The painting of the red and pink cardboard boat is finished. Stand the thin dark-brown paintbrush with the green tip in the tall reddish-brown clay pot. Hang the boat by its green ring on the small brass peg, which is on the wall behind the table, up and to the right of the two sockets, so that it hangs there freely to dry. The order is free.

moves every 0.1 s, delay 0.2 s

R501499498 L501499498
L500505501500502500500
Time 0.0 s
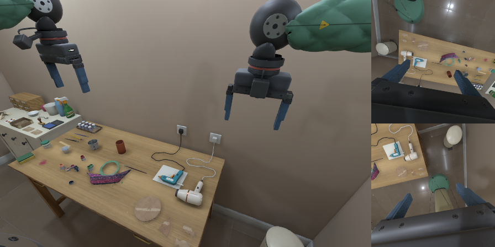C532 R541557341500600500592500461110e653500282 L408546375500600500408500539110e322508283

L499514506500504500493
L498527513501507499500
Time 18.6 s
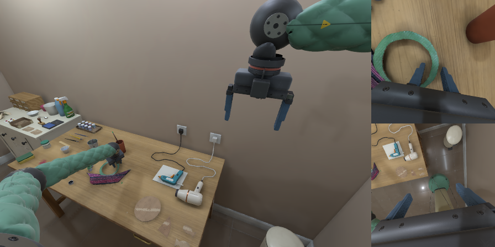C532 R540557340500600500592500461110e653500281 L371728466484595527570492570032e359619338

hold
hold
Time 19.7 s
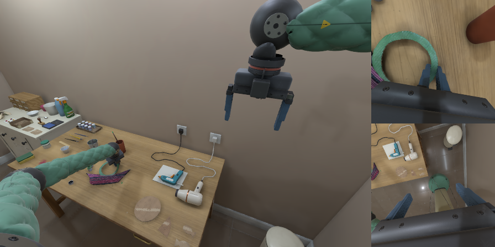C532 R540557340500600500592500461110e653500281 L371727466484595527570491570015e359619338

L501488499
L502478499
L505466498
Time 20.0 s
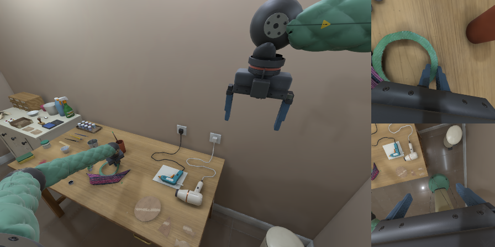C532 R540557340500600500592500461110e653500281 L371727466484595527570492570015e358618337

L511459497e493484503
L520456496
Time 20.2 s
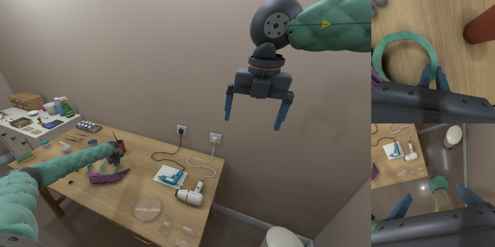C532 R540557340500600500592500461110e653500281 L371722466484595527570492571015e355615336

L528461496501501500500
L535466496502501500500
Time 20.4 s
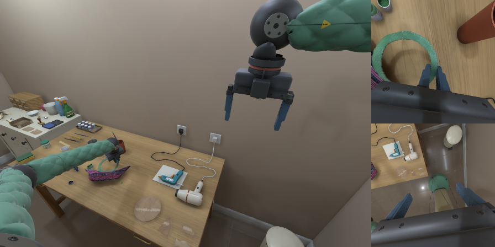C532 R540557340500600500592500461110e653500281 L374713466484595528570491570015e352609336

L537470496503501499500
L533477496503501499500
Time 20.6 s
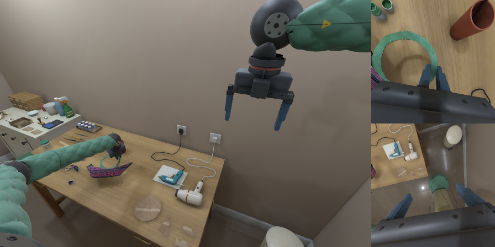C532 R541557340500600500592500461110e653500281 L380705465484594529571491570015e350607336

L523484497503501499500
L513491498
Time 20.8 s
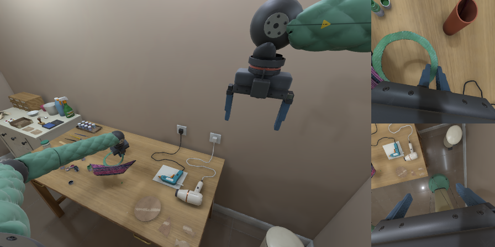C532 R540557340500600500592500461110e653500281 L389700464485594531571488569015e349606336

hold
hold
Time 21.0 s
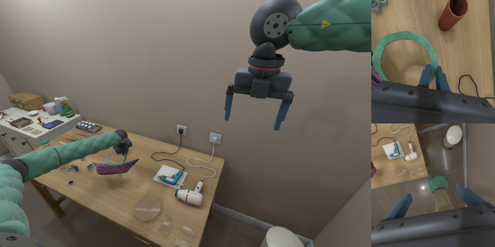C532 R540557340500600500592500461110e652500281 L393697464485593533572487569015e349605336

hold
L511492498502500500500
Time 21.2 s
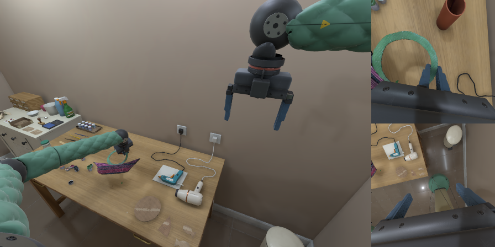C532 R540557340500600500592500461110e653500281 L393697464486593533572487568015e349605336

L524486497504501500500
L537479496506502500500
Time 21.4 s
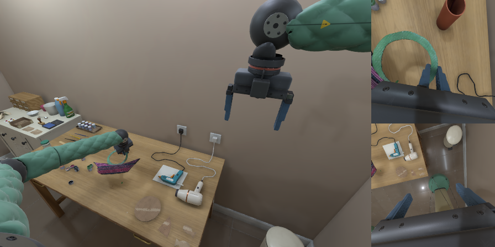C532 R540557340500600500592500461110e653500281 L395696464486593534572486568015e349605336

L546474495507502499500
L552472495508502498500
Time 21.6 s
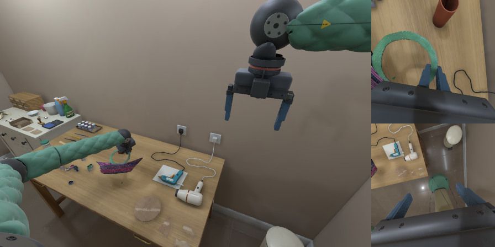C532 R541557340500600500592500461110e653500281 L402693463486591538573483567015e349605336

L552473495508502498500
L551473496508503499500
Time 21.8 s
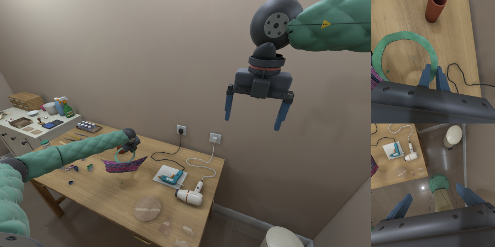C532 R540557340500600500592500461110e653500281 L413687463488589544573478564015e350606337

L552472496508503499500
L552472495509502499500
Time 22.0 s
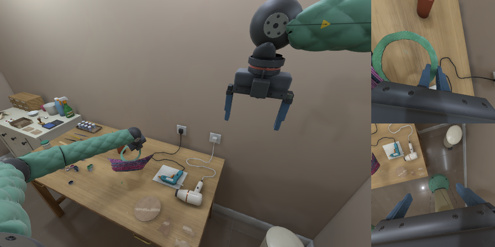C532 R540557340500600500592500461110e652500281 L424681462490586549574474562015e351607338

L553471495509502498500
L552472494508503498500
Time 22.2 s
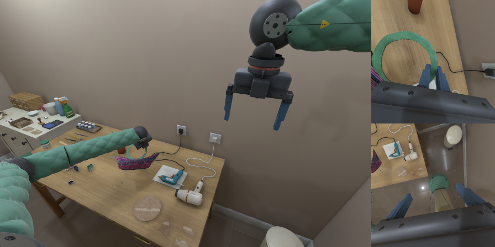C532 R540557340500600500592500461110e652500281 L435676461491583555575469559015e354609339

L553471494508503499500
L553472495509502499500
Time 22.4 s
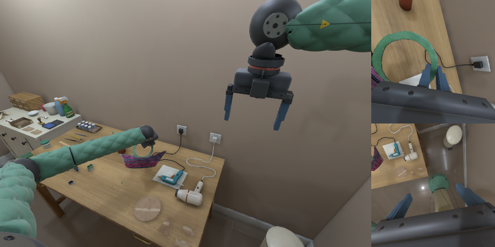C532 R540557340500600500592500461110e652500281 L446670460493580560576465555015e357611341

L551472496509502499500
L552472495508502499500
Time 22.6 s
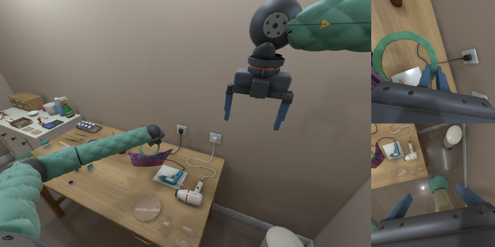C532 R540557340500600500592500461110e652500281 L457664460495576565576461551015e361613344

L552472495508503498500
L552472494509503498500
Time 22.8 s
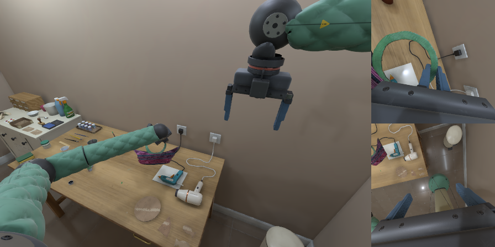C532 R540557340500600500592500461110e652500281 L468659459497572570577457548015e366616347

L551472494509502499500
L552470494509502499500
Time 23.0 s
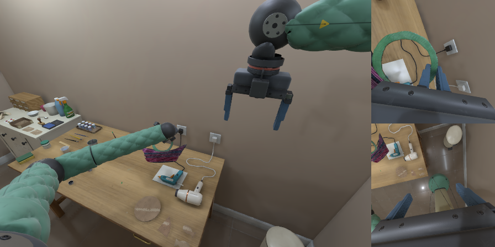C532 R540557340500600500592500461110e652500281 L479653458499567574577453543015e372619349

L552471494508502499500
L552472494508503499500
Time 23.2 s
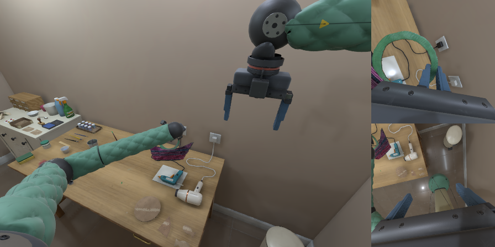C532 R540557340500600500592500461110e652500281 L490647457501562578577450539015e379621353

L552472494509503498500e540507517
L553470494509502498500
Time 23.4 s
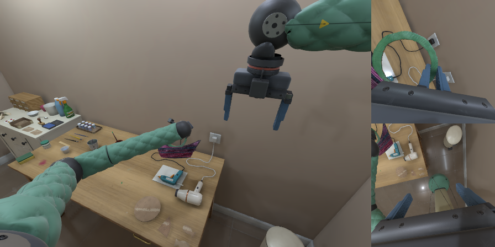C532 R540557340500600500592500461110e651500281 L500642456503558581578447535015e386623356

L551472494508502499500
L552471494508503499500
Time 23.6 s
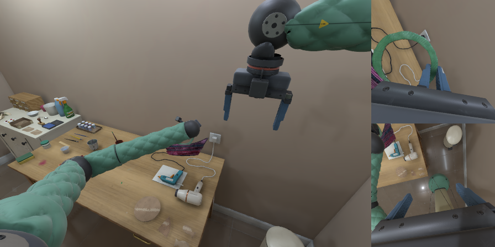C532 R540557340500600500592500461110e651500281 L512636455505552585577444530015e394624359

L551471494509503499500
L551471494509502499500
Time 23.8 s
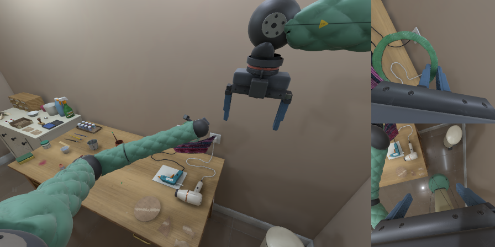C532 R539557340500600500592500461110e651500281 L523630454507547588577442525015e402625362

L551472494509502498500
L552471493509502498500
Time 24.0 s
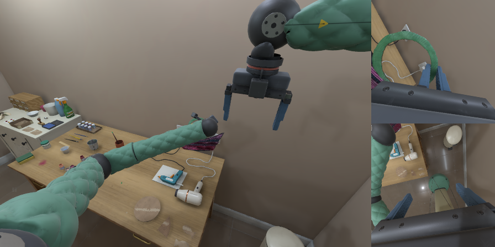C532 R539557340500600500592500461110e651500281 L533625454509541591577440520015e410626365

L553471493508503499500
L552470494508503499500
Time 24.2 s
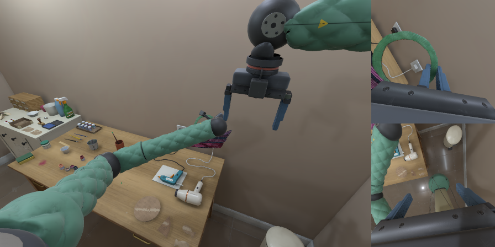C532 R539557340500600500592500461110e650500281 L544619452511535593577438515015e420626367

L551471493509502498500
L551472493509502498500
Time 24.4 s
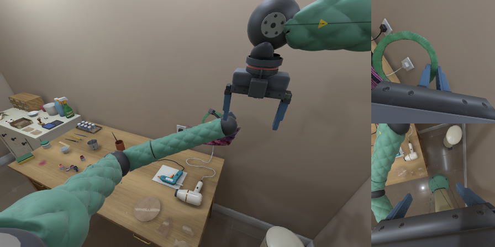C532 R539557340500600500592500461110e650500282 L556613452513530595577436510015e429625369

L553470493509503499500e549489507
L551470493508503499500e548486507
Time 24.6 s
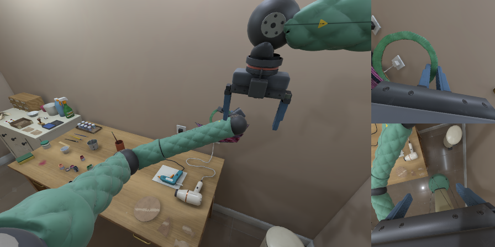C532 R539557340500600500592500461110e650500281 L566607450514523596576435505015e438624370

L551471493508503499500
L551471493509502499500
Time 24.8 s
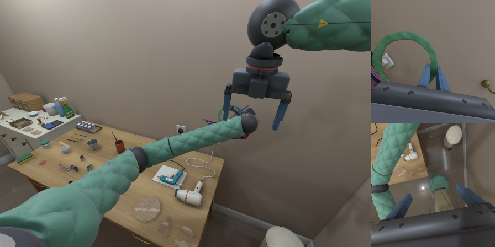C532 R539557340500600500592500461110e650500281 L577601449517518597575434499015e447621372

L551471493509502498500
L550472493508503498500
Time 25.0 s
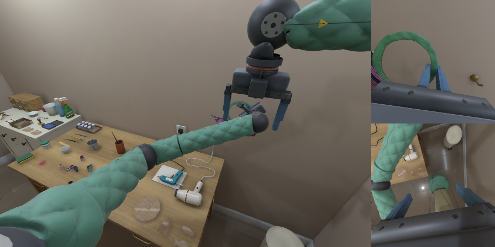C532 R539557340500600500592500461110e650500281 L589595448518511598575434494015e457618373

L549471493508503499500
L550470492509503499500
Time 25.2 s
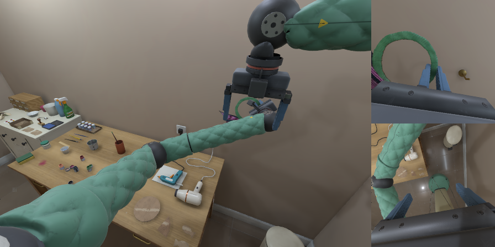C532 R539557340500600500592500461110e650500281 L599590447520505598574434488015e466615372

L551471492509503498500e550478495
L549471493508503498500
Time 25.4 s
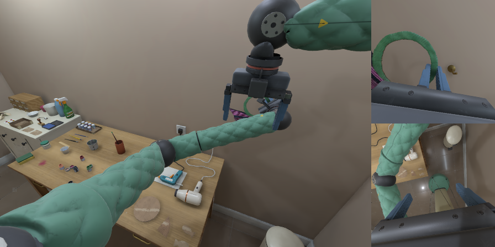C532 R539557340500600500592500461110e650500281 L611584446522498598573434483015e476612372

L548471493508502499500
L538476494507502499500
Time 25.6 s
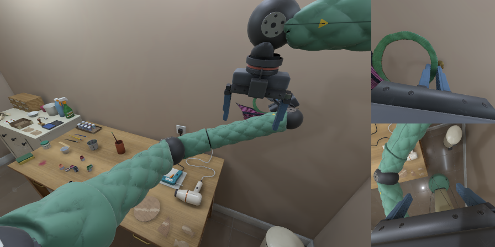C532 R539557340500600500592500461110e649500281 L621578445524492597572434477015e486607371

L528482495505502499500
L512491498
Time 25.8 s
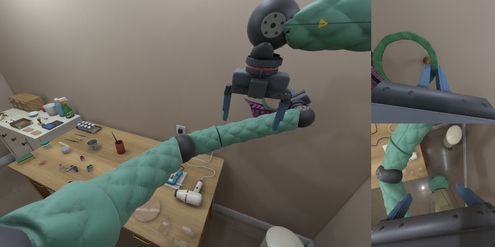C532 R539557340500600500592500461110e649500282 L631573443525487596571435473015e494603369

hold
hold
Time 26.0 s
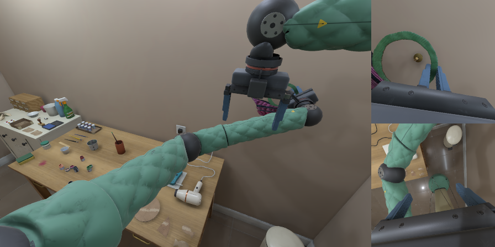C532 R538557340500600500592500461110e648499282 L634571443525485596571436471015e497601368

L497497499
hold
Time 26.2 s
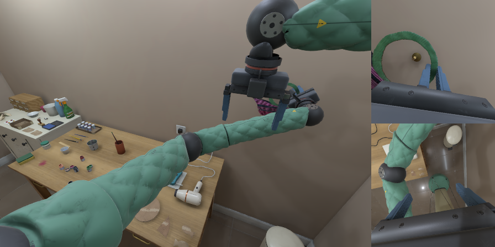C532 R538557340500600500592500461110e649499282 L634571443526485596571435471015e497601368

hold
hold
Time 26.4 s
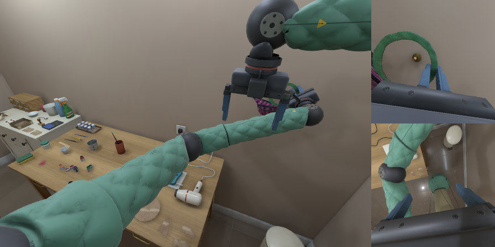C532 R539557340500600500592500461110e649500282 L634571443526485596571435471015e497601368

L497499499
hold
